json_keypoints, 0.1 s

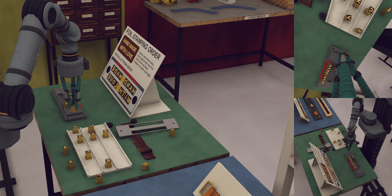R 394 180 69, 0 -2 -100, -39 -92 2, 21. Base. Camera 80 -1230 853, 37 81 -47, 91 -40 2
{"arm": {"points": [394.4, 182.1, 189.3, 402.2, 198.9, 69.0, 386.3, 161.5, 69.6]}, "base": [0.0, 0.0, 0.000]}

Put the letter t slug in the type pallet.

{"arm": {"points": [389.6, 243.1, 189.5, 393.2, 260.1, 69.4, 385.7, 225.1, 69.6]}, "base": [0.0, 0.2, 0.000]}
